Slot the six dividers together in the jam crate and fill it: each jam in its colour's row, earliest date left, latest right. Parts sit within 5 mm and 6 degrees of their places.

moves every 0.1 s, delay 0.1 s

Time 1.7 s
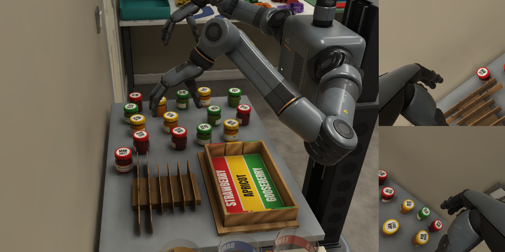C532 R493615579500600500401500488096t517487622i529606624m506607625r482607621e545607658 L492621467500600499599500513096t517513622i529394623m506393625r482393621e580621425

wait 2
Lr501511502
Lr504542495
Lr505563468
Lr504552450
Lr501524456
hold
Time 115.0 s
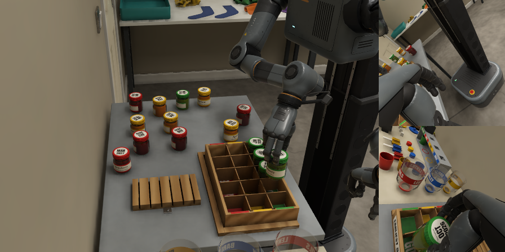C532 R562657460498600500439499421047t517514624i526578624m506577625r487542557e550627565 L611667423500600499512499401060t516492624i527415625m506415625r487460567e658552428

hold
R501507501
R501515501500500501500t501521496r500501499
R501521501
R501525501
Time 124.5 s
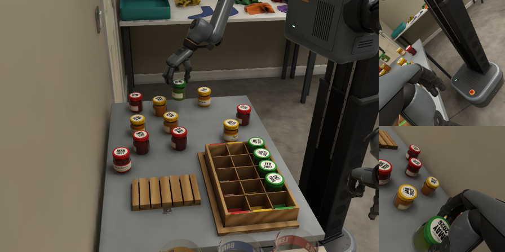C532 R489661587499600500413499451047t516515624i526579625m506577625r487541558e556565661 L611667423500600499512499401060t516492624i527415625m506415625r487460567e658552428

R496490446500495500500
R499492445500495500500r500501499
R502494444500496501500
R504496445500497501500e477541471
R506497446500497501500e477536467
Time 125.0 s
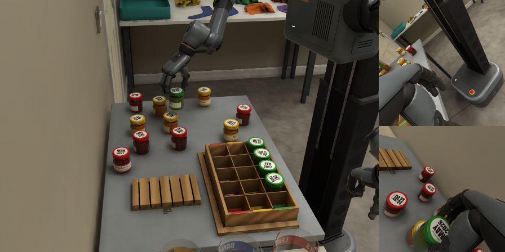C532 R487657561499600500417500444047t516515624i526579625m506577625r487542557e545589652 L611667423500600499512499401060t516492624i527415625m506415625r487460567e658552428

R509497446499497500500e479533464
R512498447499496500500e482530462
R514499448500496500500e484526461
R517499448500496501500e485522459
R519499449499496500500
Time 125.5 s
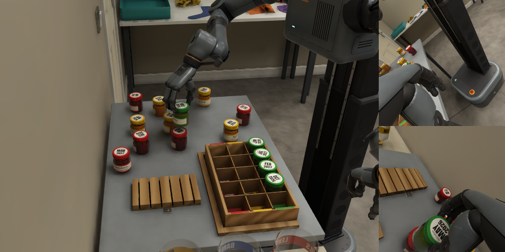C532 R492656530499600500421500439047t516515624i526579625m506577625r486542557e534606631 L611667423500600499512499401060t516492624i527415625m506415625r487460567e658552428

R521499450499496500500
R523499452500496500500
R526499453500496500500
R528499453499497500500e496509457
R529499454499497501500
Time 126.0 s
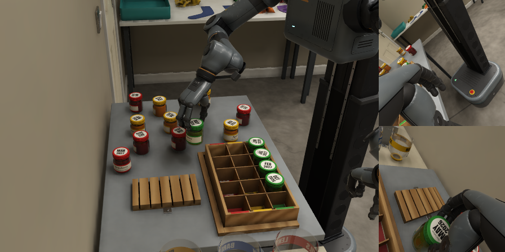C532 R504656503499600501425500433047t516515624i526579625m506577625r486542557e529616607 L611667423500600499512499401060t516492624i527415625m506415625r487460567e658552428

R531499456500496500500
R534499458500496500500
R536499459499496500500
R537499460499497500500e508501460
R538499462500497500500
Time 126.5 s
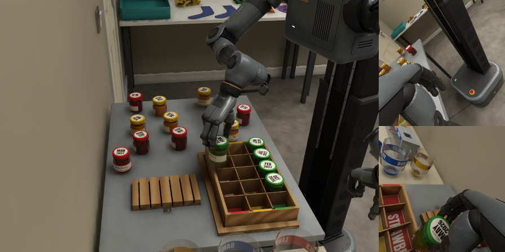C532 R523657476499600500431499428047t516515624i526579625m506577625r486542557e531619584 L611667423500600499512499401060t516492624i527415625m506415625r487460567e658552428

R540499464500496500500
R542499465499496500500
R543499467499497500500
R543499469500497500500e517494466
R543499472500497500500e508483466
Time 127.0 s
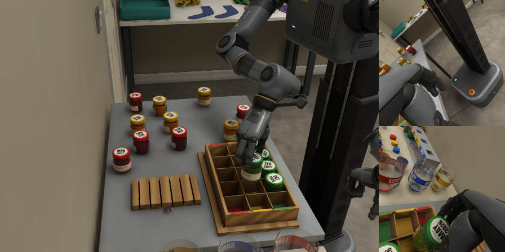C532 R546657456499600500435499424047t516515624i526579625m506577625r486542557e540619562 L611667423500600499512499401060t516492624i527415625m506415625r487460567e658552428

R537500478499497500500t501520497r500501500e501478471
R526500485499498500500e499481479
R515499492e499487487
R506498498
hold
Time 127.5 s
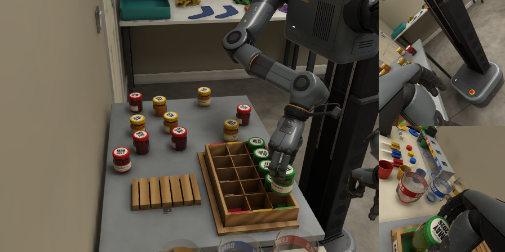C532 R563657445498600500438499421047t516515624i526579625m506577625r486543557e542610548 L611667423500600499512499401060t516492624i527415625m506415625r487460567e658552428

R500499501
hold
hold
R501509501500499499500e497497500
R501520502e494493499
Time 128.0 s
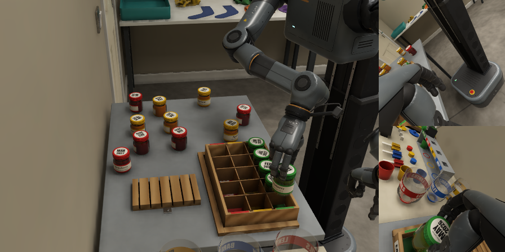C532 R563657445498600500438499421047t516515624i526579625m506577625r486543557e542610548 L611667423500600499512499401060t516492624i527415625m506415625r487460567e658552428

R500528502500500499500e495491496
R500531501e497490493
R500531501e499492493
R500528501500500500500e504499495
R500520501
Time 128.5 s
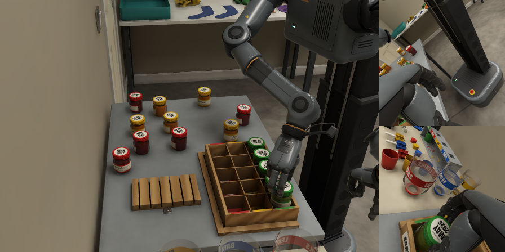C532 R564673445499600500439500421047t516515624i526579625m506577625r486543557e540605546 L611667423500600499512499401060t516492624i527415625m506415625r487460567e658552428

R501513501
R500506501
R500501500t503521497
hold
hold
Rt501511499i500495500m500495499
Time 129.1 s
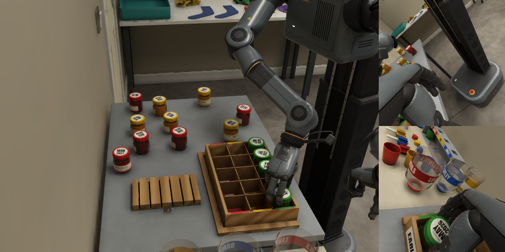C532 R564678445499600500439499421047t516515624i526579625m506577625r486543557e542607546 L611667423500600499512499401060t516492624i527415625m506415625r487460567e658552428

Rt499500500i500500501m500500501
Rt500499500i500501500m500501500
Rt500499500i500501500m500502500
Rt500498500i500502500
Rt500498500i500503500m500503500
Rt501495500i500505500m500505500r500498504
R500497500t501497500i500503500r500498506
R500490500r500498507
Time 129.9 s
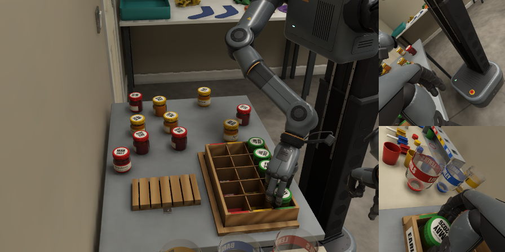C532 R564679445500600500439500421056t515510624i527583625m506582625r486543557e542607546 L611667423500600499512499401060t516492624i527415625m506415625r487460567e658552428

R497483502t501498500i500502500m500503500r500499505
R488480508r500499504e482488506
R477480514e474484512
R466486522e470487523
R459494529r500500501e470491531
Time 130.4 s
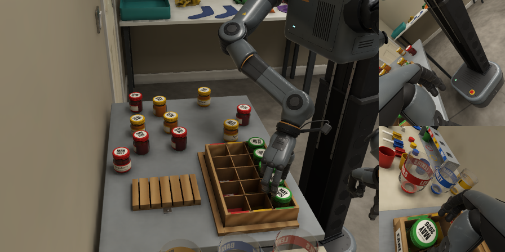C532 R559670448499600499439499421063t517507624i527586625m506586625r487540566e535602549 L611667423500600500512500401060t516492624i527415625m506415625r487460567e658552428

R456498533e472493536
R457500534e475493538
R459501535e478492538
R460501536e481491539
R461500537e484490540
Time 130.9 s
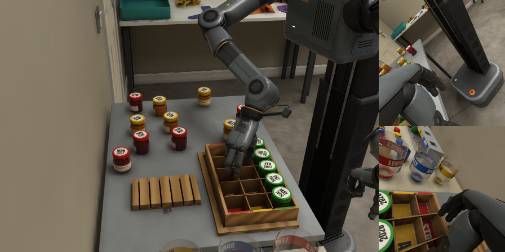C532 R535669465499600499439499421063t517507624i527586625m506586625r487540567e520598569 L611667423500600499512500401060t516492624i527415625m506415625r487460567e658552428

R462500538e487488540
R463501539e490488540
R464501540e493488541
R466501542e496487541
R467500543e498484540
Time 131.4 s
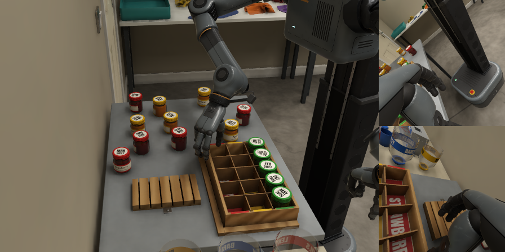C532 R516669484499600500439499421063t517507624i527586625m506586625r487540567e513592591 L611667423500600499512500401060t516492624i527415625m506415625r487460567e658552428

R468501543
R469500544
R471500545
R472501546e507482534
R474501547
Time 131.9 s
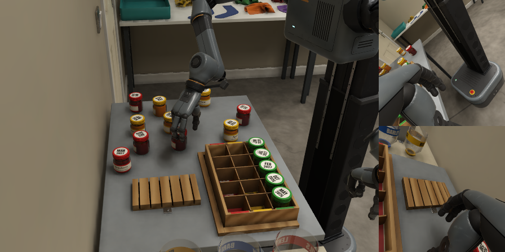C532 R497669511499600500439500421063t517507624i527586625m506586625r487540567e514584613 L611667423500600500512500401060t516492624i527415625m506415625r487460567e658552428

R475500547
R477501548500501500500
R478501549
R479500550
R480500551e513481521
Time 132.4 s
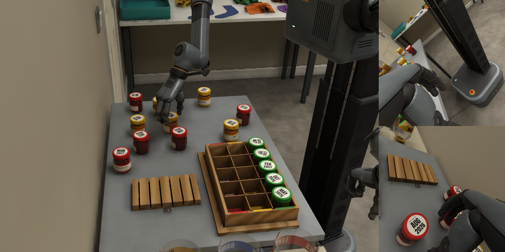C532 R483669537499600500439499421063t517507624i527586625m506586625r487540567e520575631 L611667423500600499512500401060t516492624i527415625m506415625r487460567e658552428

R482501551
R484501551
R486501552
R487502552
R489505550
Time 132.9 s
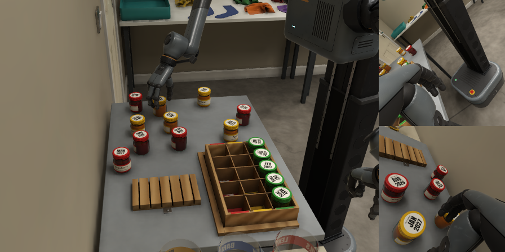C532 R473670566499600500439500421063t517507624i527586625m506586625r487540567e529566642 L611667423500600499512499401060t516492624i527415625m506415625r487460567e658552428

R491508545500500501500
R494508534
R497506522
R498503511
R500501503
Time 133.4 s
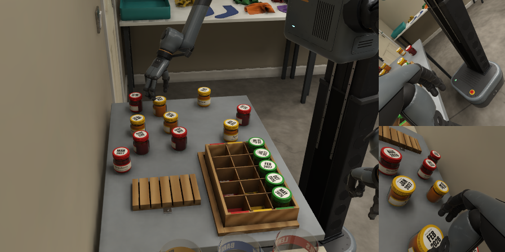C532 R469673587498600500439499421063t517507624i527586625m506586625r487540567e534564647 L611667423500600499512499401060t516492624i527415625m506415625r487460567e658552428

hold
hold
R501506499
R502513498
R502515498
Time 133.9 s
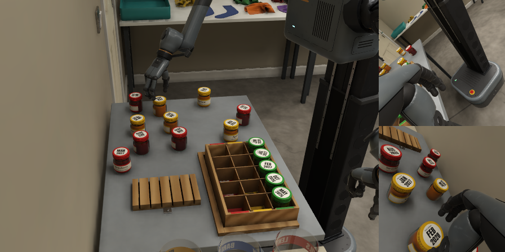C532 R469674588498600500439499421063t517507624i527586625m506586625r487540567e534565647 L611667423500600499512499401060t516492624i527415625m506415625r487460567e658552428

R501513499t500502500i500499500m500497500
R500508500t500508500i499493500m500491500
R500504500t500511500i499490500m500488500
R500502500t500511500i499490500m500487500
Rt500499500i499493500m500499500
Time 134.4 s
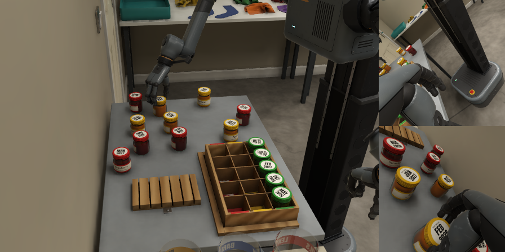C532 R470680587498600500439499421054t517511624i527582625m506581625r487540567e534571647 L611667423500600499512499401060t516492624i527415625m506415625r487460567e658552428

Rt500506499i500499499m500496498r500500499
Rt501515498i500496499m500493497r500500497
R500499501t501522497i500494499m500491497
R500491500t501519497i499492499r500500497
R500481499t501521496i499489498m500487497r500500497
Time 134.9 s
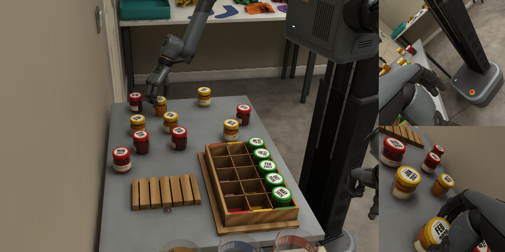C532 R470680587499600501439500421048t517514624i526578625m506578625r487540564e534571647 L611667423500600499512499401060t516492624i527415625m506415625r487460567e658552428

R501468493r500500497
R504460486t501520497r500500497
R509460475
R513466464i499491499m500488497r500501497
R517476457500500499500e492485489
